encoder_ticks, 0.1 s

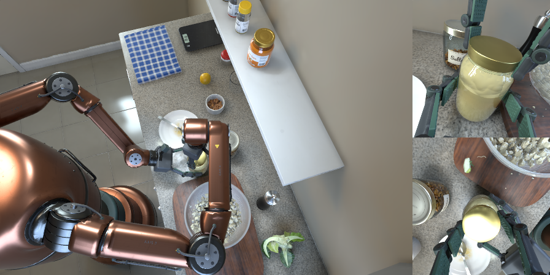R joints 30 80 -20 105 -95 99 118, 442 -417 140, 0 0 -100, -100 1 0, 71. L joints 88 -4 -113 82 -12 -42 -58, 441 -415 59, 45 -79 -41, -87 -49 0, 86. Torso joints 483. Camera 177 -589 1156, 32 17 -93, 47 -88 1
2385,2956,1821,3245,964,3173,3393,71,3050,2008,757,2986,1909,1572,1392,86,483

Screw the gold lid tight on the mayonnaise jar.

2381,2957,1827,3246,964,3169,3474,62,3052,1995,755,2988,1934,1537,1388,77,483
